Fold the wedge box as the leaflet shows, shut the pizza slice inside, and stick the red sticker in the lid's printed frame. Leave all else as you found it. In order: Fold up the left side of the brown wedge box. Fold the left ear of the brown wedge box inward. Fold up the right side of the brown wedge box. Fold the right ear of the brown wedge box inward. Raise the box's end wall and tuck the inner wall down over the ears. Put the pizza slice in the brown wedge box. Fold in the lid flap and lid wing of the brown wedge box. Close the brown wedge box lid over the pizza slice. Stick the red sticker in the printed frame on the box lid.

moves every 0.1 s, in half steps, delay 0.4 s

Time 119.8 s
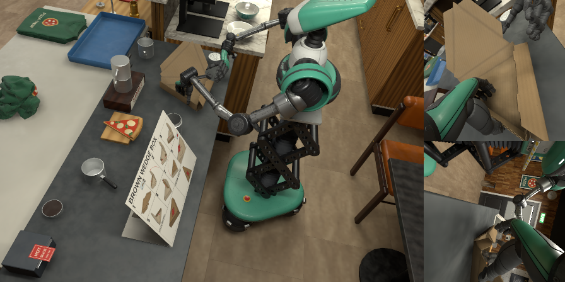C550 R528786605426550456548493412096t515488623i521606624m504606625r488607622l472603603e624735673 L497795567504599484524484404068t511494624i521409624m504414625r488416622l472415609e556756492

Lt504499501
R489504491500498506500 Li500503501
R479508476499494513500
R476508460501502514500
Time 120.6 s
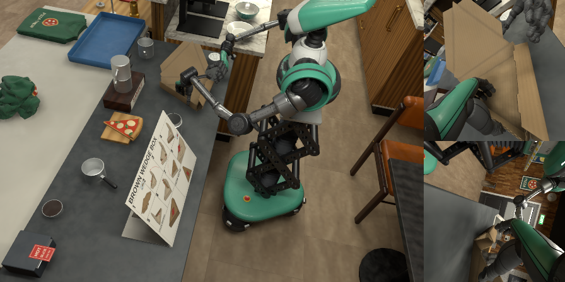C550 R526787602424546454550495414096t515488623i521606624m504606625r488607622l472603603e622739671 L497795567503599484524484404070t511496624i521409625m504413625r488416622l472415609e556756492

R495502445511518509500
R497500458508512507500t500504501
R499498477t501506502
Rt501507502
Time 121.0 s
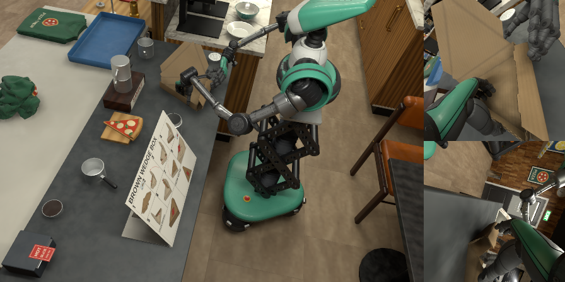C550 R524787592415543470535503406096t515485622i521606624m504606625r488607622l472603603e622738671 L497795567503599484524484404070t511497624i521409625m504413625r488416622l472415609e556756492

Rt500507502
Rt499508502
Rt499507502
R498502499500500500500t499507502
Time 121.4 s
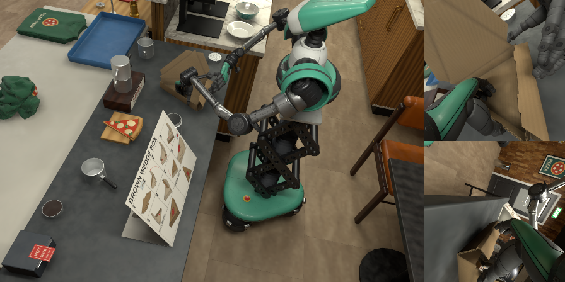C550 R524787586411541478527509404096t516484622i521606624m504606625r488607622l472603603e618736672 L497795567503599484524484404070t511497624i521410625m505413625r488416622l472415609e556756492

Rt499507502
Rt499508502
Rt499508502
hold
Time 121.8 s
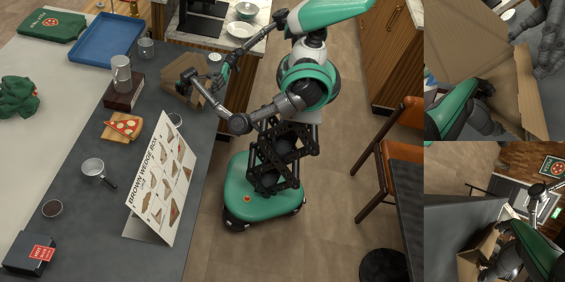C550 R524787586411540478528509404096t516486622i521606624m504606625r488607622l472603603e618736672 L497795567503599484524484404070t511497624i521410625m505414625r488416622l472415609e556756492

hold
Rt499506501
Rt499505501
hold
Re492490503
Rt498505501e485480505
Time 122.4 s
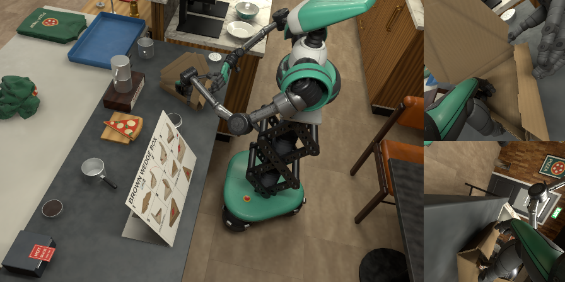C550 R524787586411540478527509404096t515487622i521606624m504606625r488607622l472603603e618736672 L497795567503599484524484404070t511497624i521410625m505414625r488416622l472415609e556756492

R498502496e482476505
Re483480504
Re486482504
hold
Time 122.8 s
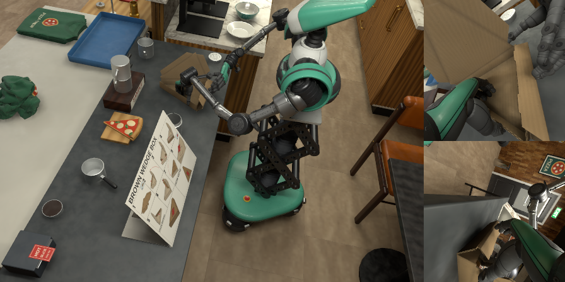C550 R524787586411540478527509404096t515488623i521606624m504606625r488607622l472603603e617735672 L497795567503599484524484404070t511497624i521410625m504414625r488416622l472415609e556756491

hold
hold
hold
R491498492498508496500
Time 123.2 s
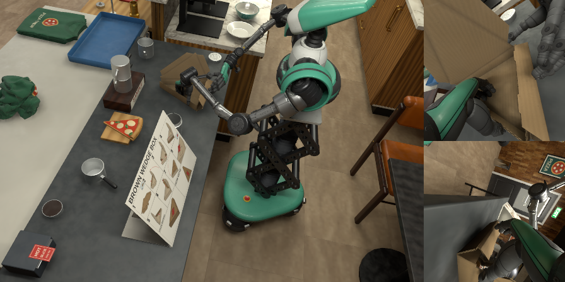C550 R524787586411540479527509404096t515488623i521606624m504606625r488607622l472603603e614731673 L497795567503599484524484404070t511497624i521410625m504414625r488416622l472415609e556756492

R482494487497516495500
R477492487495522493500
R474492493494528492500e440448493
R474494496491534489500e451464489
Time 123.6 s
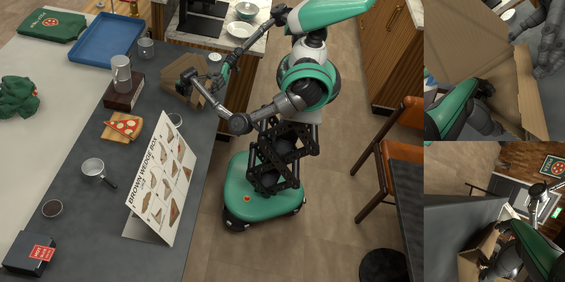C550 R524787586411541480525508404096t514488623i521606624m504606625r488607622l472603603e613730673 L497795567503599484524484404070t511497624i521410625m504414625r488416622l472415609e556756492

R474496499491536486500
R474496499495536485500
R476502497500534482500
R476504497506530478500t498503500 L505530491
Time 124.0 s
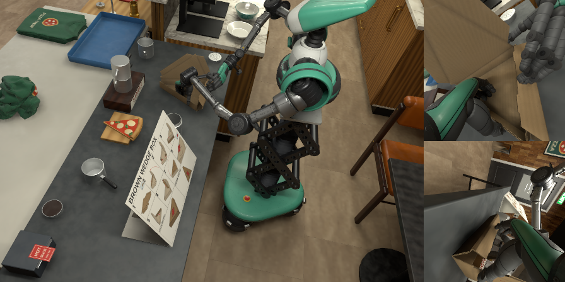C550 R520786586411545496506503400096t516489623i521606624m504606625r488607622l472603603e601719672 L497795567503599484524484404070t511497624i521410625m504414625r488416622l472415609e556756491

R477506501510528474500
R479508503512524471500e444456464
R482508503512522468500e451460465
R486508501511518470500e460470467 L505530494
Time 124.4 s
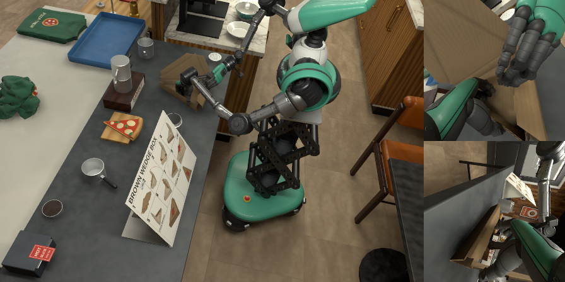C550 R516786587418555516483502402096t515489623i521606624m504606625r488607622l472603603e591713667 L497795567503599484524484404071t511497624i521410625m504413625r488416622l472415609e556756491

R489504501507510480500e476484479
R491502498t496503500e489494491
Rt495503500e495496496
Rt494503500
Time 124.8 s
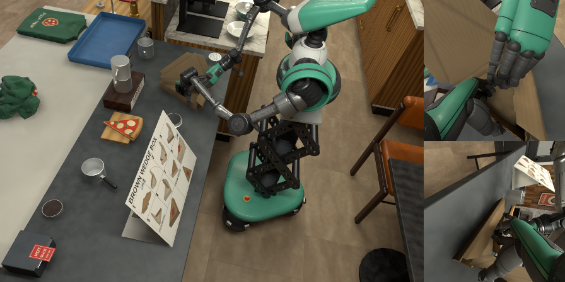C550 R514788588434568533469515406096t517490623i521606624m504606625r488607622l472603603e582706661 L497795567503599484524484404071t511497624i521409625m504413625r488416622l472415609e556756491

R493500499
Rt493503501
hold
hold
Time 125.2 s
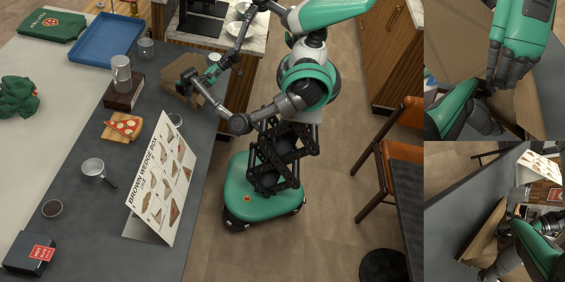C550 R514788588437569534468517407096t518490622i521606624m504606625r488607622l472603603e581705660 L497795567503599484524484404070t511497624i521409625m504413625r488416622l472415609e556756491

Rt493505501
Ri501499500
Rt493505500i501498500
Ri501498500
Rt493505500i501496501
Rt491504500i501494502
Rt492503500i501493502
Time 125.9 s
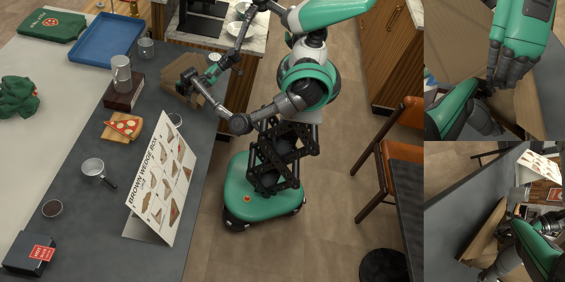C550 R514788588437569534468517407096t516488622i521605624m504606625r488607622l472603603e581706660 L497795567503599484524484404070t511497624i521409625m504413625r488416622l472415609e556756491

Ri501493502
hold
Ri501496501
hold
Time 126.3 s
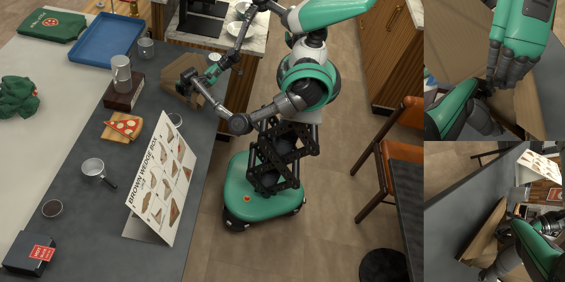C550 R514788588437569534468517407096t516490622i521601625m504606625r488607622l472603603e581706660 L497795567503599484524484404070t511497624i521409625m504413625r488416622l472415609e556756491

hold
hold
hold
Rt493503500
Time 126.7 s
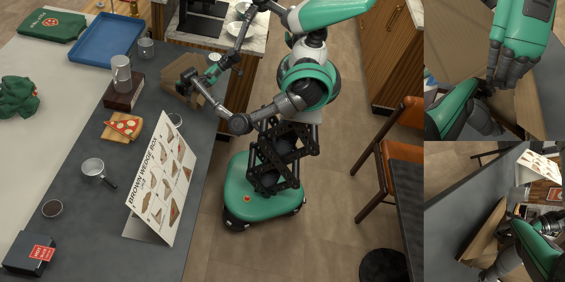C550 R514788588437569534468517407096t516489622i521595627m504606625r488607622l472603603e581706660 L497795567503599484524484404070t511497624i521409625m504413625r488416622l472415609e556756491

Rt494503500
Ri500500501
hold
Rt494503500i500501500
Rt495503500i500503499
Ri500505498
Ri500506498
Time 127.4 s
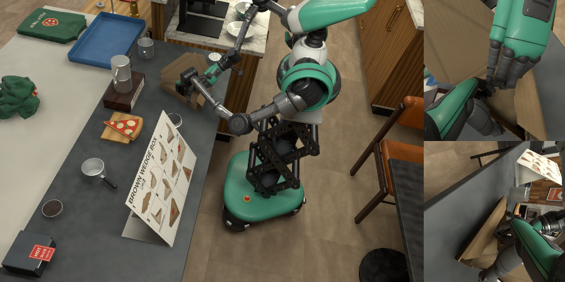C550 R514788588437569534468517407096t516490623i521596627m504606625r488607622l472603603e581706660 L497795567503599484524484404070t511497624i521409625m504413625r488416622l472415609e556756491

Rt495502500i500505498
hold
R493498499498498499500i500501500
R494490498489492504500i500499500
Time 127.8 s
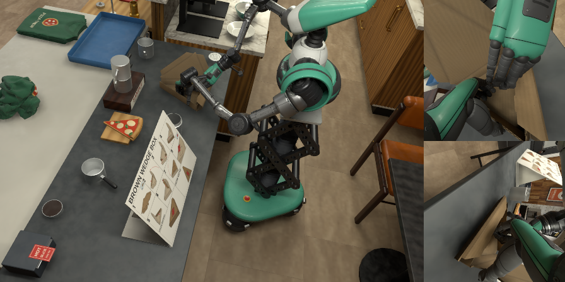C550 R514788588437569534468517407096t516491623i521598626m504606625r488607622l472603603e581706660 L497795567503599484524484404070t511497624i521409625m504413625r488416622l472415609e556756491

R497480497478486510500i500499501
R501476498470480513500i500503500
R506474500468478515500i500504499
R510480501475472513500t494503500i500503499
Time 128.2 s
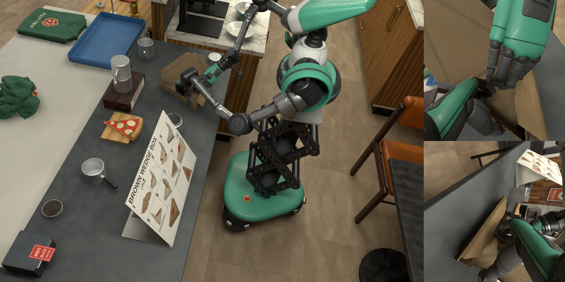C550 R514788588436570534468516407096t517490622i521602625m504606625r488607622l472603603e582706661 L497795567503599484524484404070t511497624i521409625m504413625r488416622l472415609e556756491

R514486502482466511500
R517492502491462508500
R520498504498460506500
R520504504505460507500t499501500
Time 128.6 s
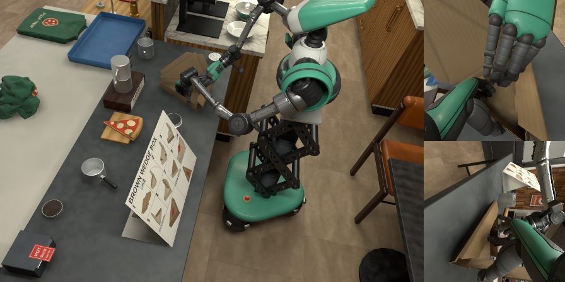C550 R516784587427568511480494402096t517490622i521603625m504606625r488607622l472603603e595713670 L497795567503599484524484404070t511497624i521410625m504413625r488416622l472415609e556756491

R520510504511462509500
R519514503515464510500t501501500
R517516502519470512500
R513518498526482512500t503501500
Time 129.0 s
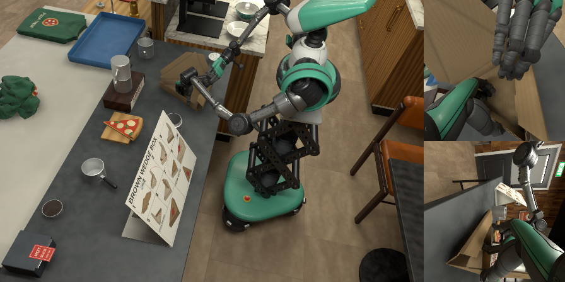C550 R520782587424563488506488401096t512491622i521604625m504606625r488607622l472603603e602714673 L497795567503599484524484404070t511497624i521410625m504413625r488416622l472415609e556756491

R505520494529494515500t503502501
R494514492522514514500t504502501
R484510491512530511500
R480504490505538507500
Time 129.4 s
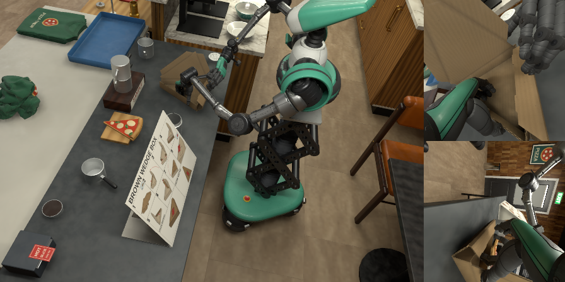C550 R524785587423559477529501404096t512490622i521604625m504606625r488607622l472603603e601710673 L497795567503599484524484404070t511497624i521410625m504413625r488416622l472415609e556756491

R478500491500538506500t502503501
R480502496500528503500i502502499
R486506498502516501500i503503499
hold
